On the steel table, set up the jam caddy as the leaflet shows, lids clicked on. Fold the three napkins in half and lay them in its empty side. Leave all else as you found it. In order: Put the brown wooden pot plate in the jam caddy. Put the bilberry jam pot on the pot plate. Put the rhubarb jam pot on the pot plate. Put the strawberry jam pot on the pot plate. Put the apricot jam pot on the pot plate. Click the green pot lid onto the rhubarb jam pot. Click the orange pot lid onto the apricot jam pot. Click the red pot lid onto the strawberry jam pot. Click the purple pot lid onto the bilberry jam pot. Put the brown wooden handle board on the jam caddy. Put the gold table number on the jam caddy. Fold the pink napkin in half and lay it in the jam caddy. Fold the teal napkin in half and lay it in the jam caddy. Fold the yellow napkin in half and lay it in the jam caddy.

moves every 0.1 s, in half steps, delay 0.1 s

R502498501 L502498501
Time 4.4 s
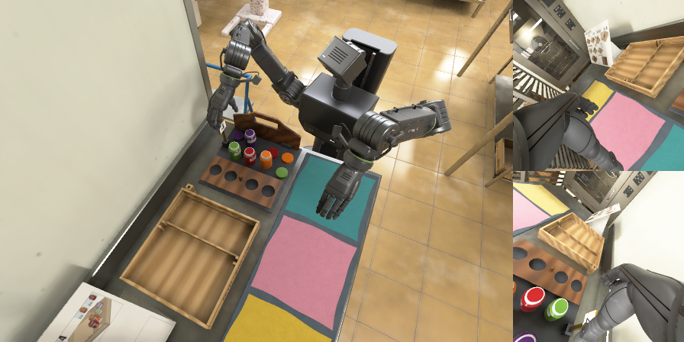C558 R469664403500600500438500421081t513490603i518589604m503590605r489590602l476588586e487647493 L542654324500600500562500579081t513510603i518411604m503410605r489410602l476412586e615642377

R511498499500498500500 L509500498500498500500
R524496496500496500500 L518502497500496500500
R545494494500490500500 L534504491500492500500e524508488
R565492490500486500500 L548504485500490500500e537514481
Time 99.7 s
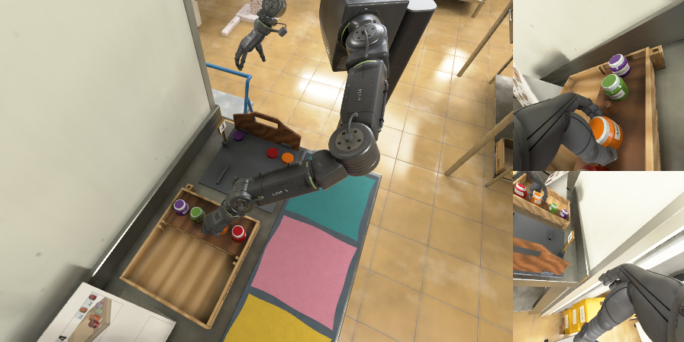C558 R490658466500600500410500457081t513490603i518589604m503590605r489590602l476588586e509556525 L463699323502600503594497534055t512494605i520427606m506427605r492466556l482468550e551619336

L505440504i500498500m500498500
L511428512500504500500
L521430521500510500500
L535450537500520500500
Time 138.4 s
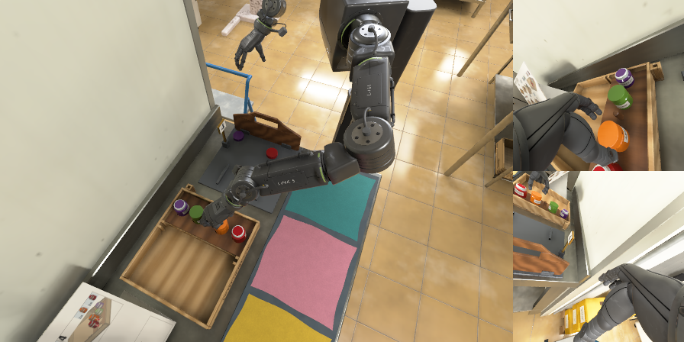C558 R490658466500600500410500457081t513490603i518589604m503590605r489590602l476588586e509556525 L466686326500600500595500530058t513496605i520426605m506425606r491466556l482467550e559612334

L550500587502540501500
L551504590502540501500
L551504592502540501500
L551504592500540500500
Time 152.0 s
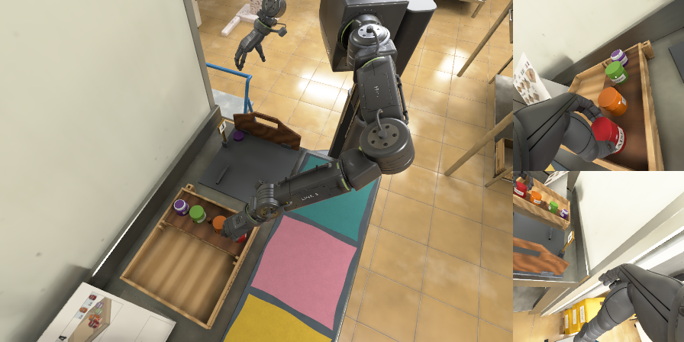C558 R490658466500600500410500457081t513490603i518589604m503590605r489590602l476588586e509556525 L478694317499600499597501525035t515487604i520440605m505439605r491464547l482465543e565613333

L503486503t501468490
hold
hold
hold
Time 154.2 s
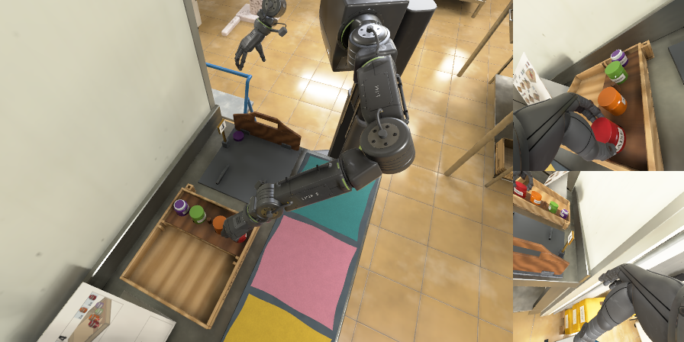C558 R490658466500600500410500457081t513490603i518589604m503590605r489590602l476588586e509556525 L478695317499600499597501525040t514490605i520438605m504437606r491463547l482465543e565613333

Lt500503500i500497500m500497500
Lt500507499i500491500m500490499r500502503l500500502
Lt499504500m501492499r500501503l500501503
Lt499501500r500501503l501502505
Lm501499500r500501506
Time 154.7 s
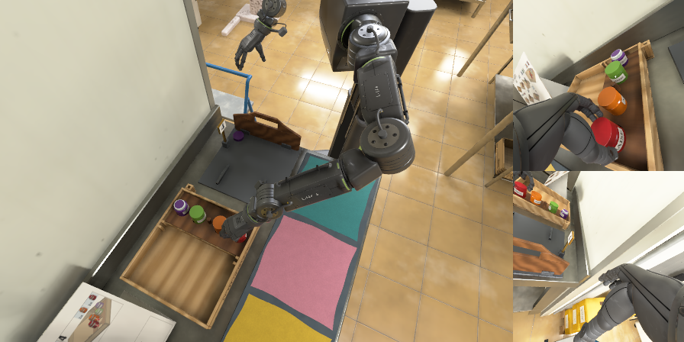C558 R490658466500600500410500457081t513490603i518589604m503590605r489590602l476588586e509556525 L478695317499600499597501525054t514495604i520429605m505428605r491465549l481466545e565613333

Ll500500503
Ll500500502
hold
Lr500500501
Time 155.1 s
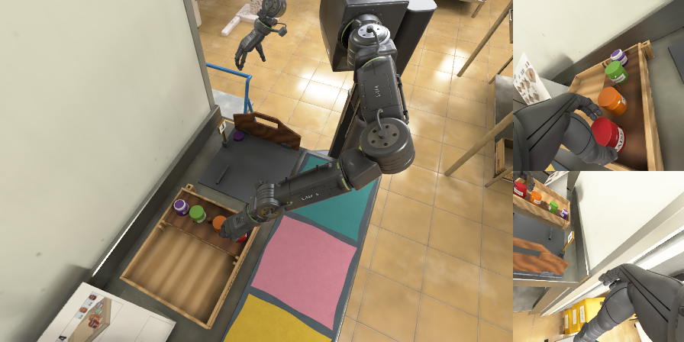C558 R490658466500600500410500457081t513490603i518589604m503590605r489590602l476588586e509556525 L478695317499600499597501525053t513494604i520428605m505428605r491466555l482467550e565613333

Ll501500501
hold
Lt500501500i500498500m500499500
L503490503
L505480504t500502500i500497500m500497500
L507462504t500503500i500497500m500497500
L506448508499502502500t500502500i500498500
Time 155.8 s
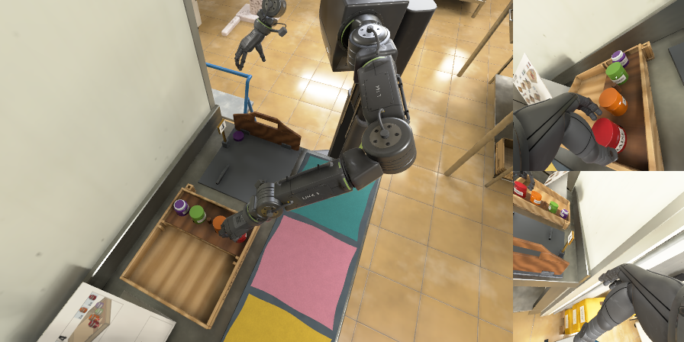C558 R490658466500600500410500457081t513490603i518589604m503590605r489590602l476588586e509556525 L479692317499600499597501525057t513496604i520425605m505426605r491466555l482467550e567612333

L507452527500510500500t500504500i500497500m500497500
L508466552500520500500t500502500i500498500
L509484577502528499500t500503500i500497500m500497500
L509498592502534499500t500502500
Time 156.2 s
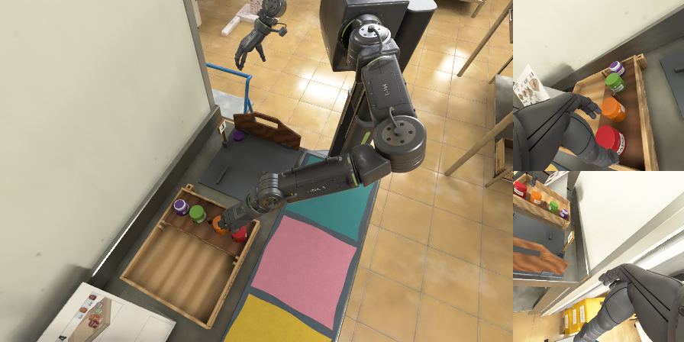C558 R490658466500600500410500457081t513490603i518589604m503590605r489590602l476588586e509556525 L480686324499600499599501516063t513498604i520423605m505423605r491466555l482467550e571611333

L511506599502536499500t500503500i500497500m500497500
L510508601502538499500
L512510601504538499500t500503500i500497500m500497500
L512510601504540499500
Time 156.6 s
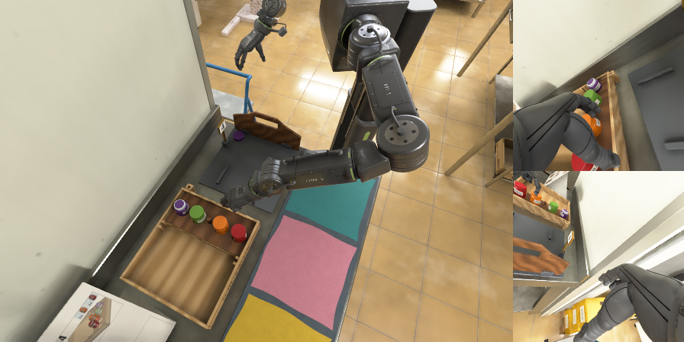C558 R490658466500600500410500457081t513490603i518589604m503590605r489590602l476588586e509556525 L481687340500600500600500495070t513502604i520419605m505420605r491466555l482467550e572611333

L512510601504538499500t500503500i500498500m500497500
L511508599503538497500i500498500
L511508599503538497500t500502500i500498500m500497500
L510508601502538499500t500502500i500498500
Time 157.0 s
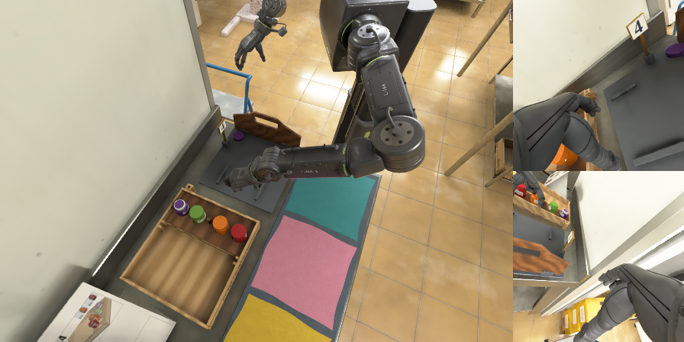C558 R490658466500600500410500457081t513490603i518589604m503590605r489590602l476588586e509556525 L483689357501600502596499472076t513505604i520416605m505417605r491466555l482467550e569612333

L512510601504538499500t500502500i500498500m500497500
L512510601504538499500t500502500i500498500
L510508601504538499500t500502500i500498500m500498500
Re500498500 L510508601502538499500t500502500i500498500m500498500e451504505
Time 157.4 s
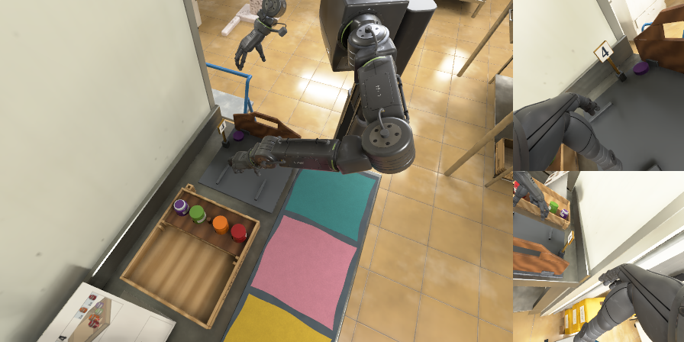C558 R490658466500600500410500457081t513490603i518589604m503590605r489590602l476588586e509556525 L485691374502600503587500451081t513507604i520413605m506414605r491466555l482467550e564613334

L511508599502538499500m500498500
L510508596502536499500t500502500i499499500m500498500
L510514596502536499500t500502499i500498499m500498500
L507520598502532499500
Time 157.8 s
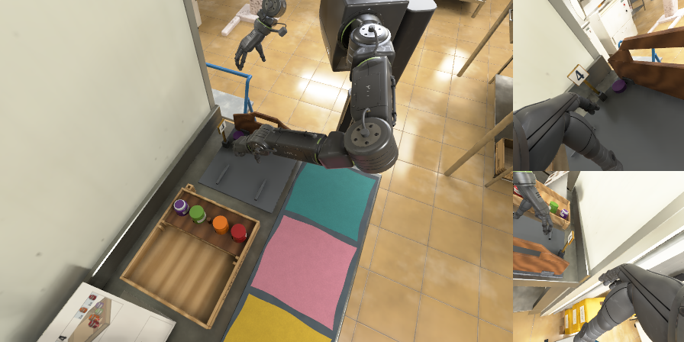C558 R490658466500600500410500457081t513490603i518589604m503590605r489590602l476588586e509556524 L486693390504600504575500434081t512510603i520412605m506412605r491466555l482467550e554614335

L500530594502522499500
L492540587i500499500
L489544576
L488540563
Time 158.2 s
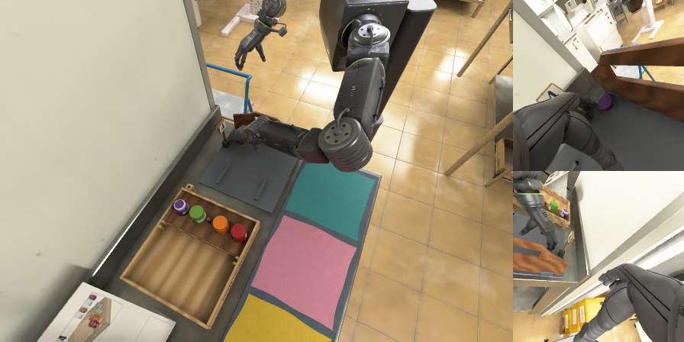C558 R490658466500600500410500457081t513490603i518589604m503590605r489590602l476588586e509556524 L485699405505600504568499427081t513511603i520410604m506411605r491466555l482467550e542618339

L492532548
L494522534
L498512520
hold
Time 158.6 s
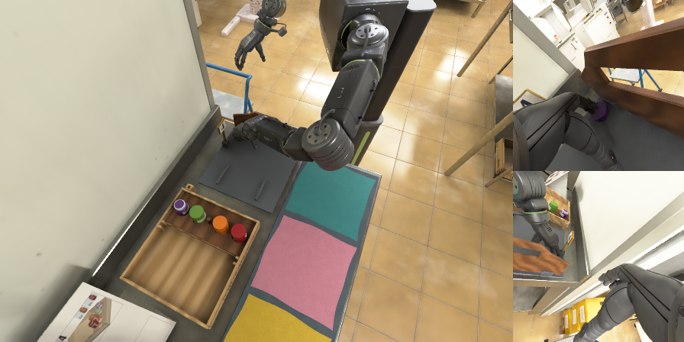C558 R490658466500600500410500457081t513490603i518589604m503590605r489590602l476588586e509556524 L483704412505600505568500427081t512511603i520411604m506411605r491466555l482467550e537622342

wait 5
L502498501
hold
hold
hold
L498500506
L495500509
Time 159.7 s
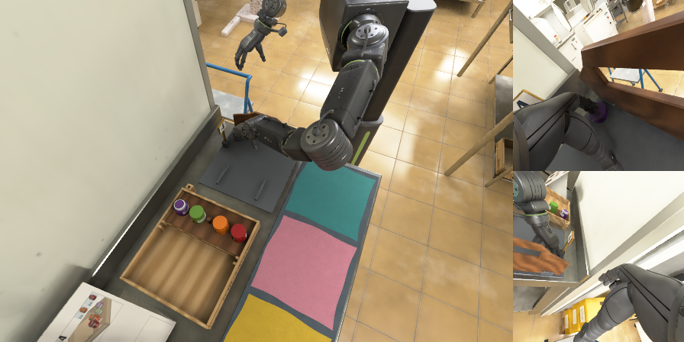C558 R490658466500600500410500457081t513490603i518589604m503590605r489590602l476588586e509556524 L483704412505600505568500427081t512511603i520411604m506411605r491466555l482467550e536623342

L490500514
L487498517
L483498522
L483498524
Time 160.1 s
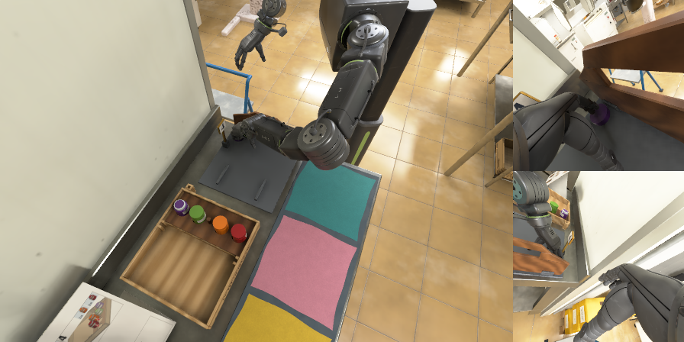C558 R490658466500600500410500457081t513490603i518589604m503590605r489590602l476588586e509556524 L481704414505600505568500427081t512511603i520411604m506411605r491466555l482467550e534624344

L483498524e470500518
L483500524e472500517
L486504521
L489512518
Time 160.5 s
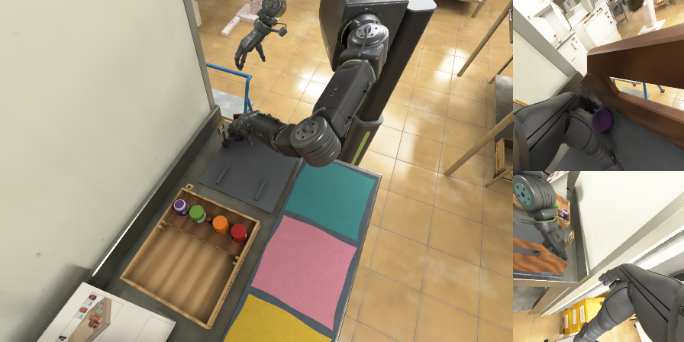C558 R490658466500600500410500457081t513490603i518589604m503590605r489590602l476588586e509556524 L478704417505600504568500427081t512511603i520411604m506411605r491466555l482467550e530624346

L493516510
L498516506
L501514502
L504512501
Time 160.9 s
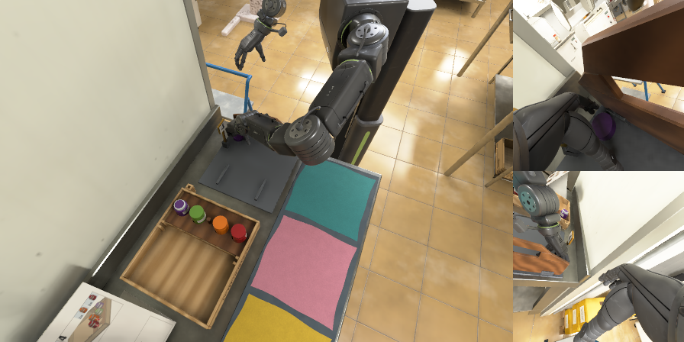C558 R490658466500600500410500457081t513490603i518589604m503590605r489590602l476588586e509556524 L476707419505600505568500427081t512511603i520411604m506411605r491466555l482467550e528626348

hold
L501502502
hold
hold
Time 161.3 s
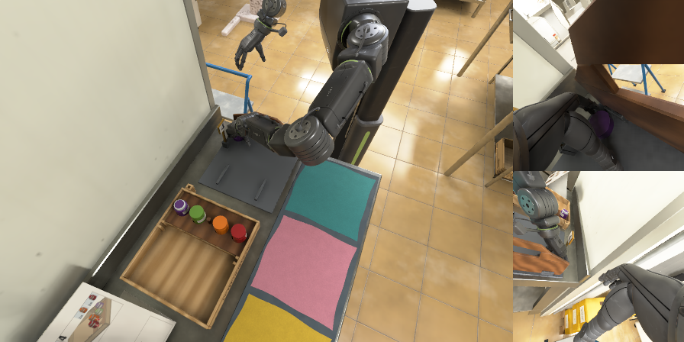C558 R490658466500600500410500457081t513490603i518589604m503590605r489590602l476588586e509556524 L476709419505600505568500427081t512511603i520411604m506411605r491466555l482467550e528626348

hold
L501498502t500497501i500503501m500502500
L501498504t500494502i500502501
Lt500496502
L498498506t500496501i500505501m500505500
L498500506i500505500
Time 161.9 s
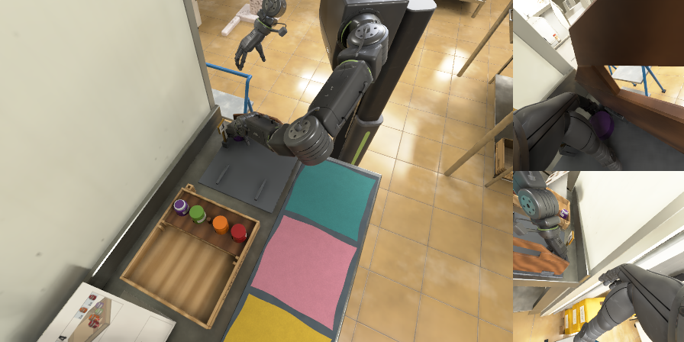C558 R490658466500600500410500457081t513490603i518589604m503590605r489590602l476588586e509556524 L476709419505600505568500427081t512506604i520413605m506413605r491466555l482467550e527626349

L498498506t500497500i500506500m500505500
L498498506t500496500i500504499m500505500
Lm500505500
L499500504t500497500i500500499
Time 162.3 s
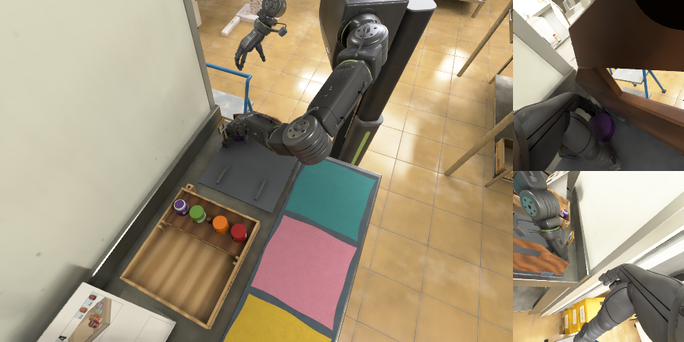C558 R490658466500600500410500457081t513490603i518589604m503590605r489590602l476588586e509556524 L475708420505600505568500427068t513502605i520422606m506419605r491466555l482467550e527627349

Lt500497500
Lt500491501i500503501m500504500r500500498l500500499
Lt500501500i500499500m500501500r500501500l500500501
Lt500495500i500504500m500504500r500500499l500500499
